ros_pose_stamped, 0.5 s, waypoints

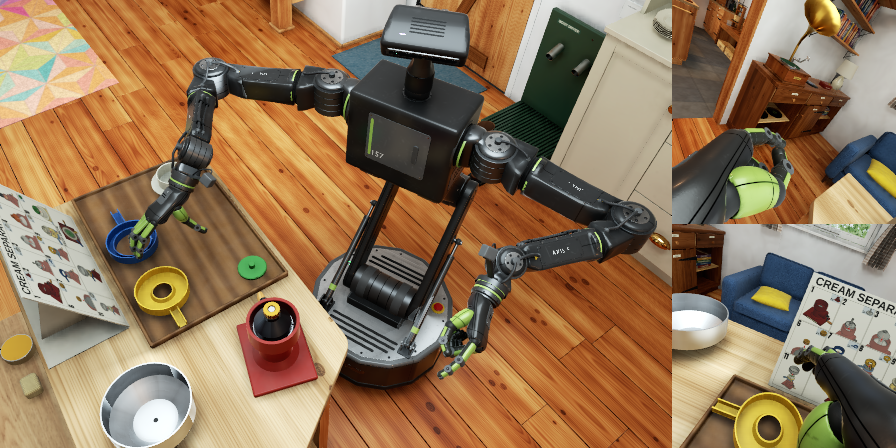R 553 -335 930, 24 27 -93, 91 -40 12, 96, tips 15 -33 110, 21 126 110, 4 126 112, -12 127 108, -30 122 87. L 518 296 1020, 64 -63 -43, -70 -71 0, 0, tips 32 -78 94, 29 -110 121, 6 -40 64, -10 -37 59, -22 -38 54. Base. Camera 1061 375 1965, -57 -31 -76, -52 85 3
right_pose: {position: {x: 0.5534, y: -0.3351, z: 0.9302}, orientation: {x: -0.819, y: -0.544, z: -0.177, w: 0.047}}
right_gripper: {position: 0.0960}
right_thumb: {thumb_x: 0.0151, thumb_y: -0.0330, thumb_z: 0.1099}
right_index: {index_x: 0.0209, index_y: 0.1258, index_z: 0.1105}
right_middle: {middle_x: 0.0040, middle_y: 0.1264, middle_z: 0.1117}
right_ring: {ring_x: -0.0122, ring_y: 0.1273, ring_z: 0.1079}
right_little: {little_x: -0.0297, little_y: 0.1223, little_z: 0.0868}
left_pose: {position: {x: 0.5182, y: 0.2959, z: 1.0201}, orientation: {x: 0.782, y: -0.321, z: 0.495, w: 0.202}}
left_gripper: {position: 0.0000}
left_thumb: {thumb_x: 0.0325, thumb_y: -0.0780, thumb_z: 0.0944}
left_index: {index_x: 0.0290, index_y: -0.1098, index_z: 0.1210}
left_middle: {middle_x: 0.0056, middle_y: -0.0400, middle_z: 0.0637}
left_ring: {ring_x: -0.0096, ring_y: -0.0375, ring_z: 0.0586}
left_little: {little_x: -0.0218, little_y: -0.0377, little_z: 0.0545}
base: {forward: 0.0000, left: 0.0000, turn_left: 0.000}

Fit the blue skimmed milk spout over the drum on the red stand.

right_pose: {position: {x: 0.5370, y: -0.5103, z: 0.8573}, orientation: {x: -0.929, y: -0.266, z: -0.250, w: 0.065}}
right_thumb: {thumb_x: 0.0153, thumb_y: -0.0323, thumb_z: 0.1101}
right_index: {index_x: 0.0209, index_y: 0.1265, index_z: 0.1102}
right_middle: {middle_x: 0.0040, middle_y: 0.1264, middle_z: 0.1118}
right_ring: {ring_x: -0.0123, ring_y: 0.1275, ring_z: 0.1078}
right_little: {little_x: -0.0296, little_y: 0.1223, little_z: 0.0869}
left_pose: {position: {x: 0.5179, y: 0.2954, z: 1.0204}, orientation: {x: 0.781, y: -0.321, z: 0.495, w: 0.202}}
left_thumb: {thumb_x: 0.0333, thumb_y: -0.0778, thumb_z: 0.0943}
left_index: {index_x: 0.0287, index_y: -0.1095, index_z: 0.1213}
left_middle: {middle_x: 0.0056, middle_y: -0.0400, middle_z: 0.0636}
left_ring: {ring_x: -0.0096, ring_y: -0.0375, ring_z: 0.0585}
left_little: {little_x: -0.0223, little_y: -0.0369, little_z: 0.0549}
base: {forward: -0.0001, left: 0.0000, turn_left: 0.000}
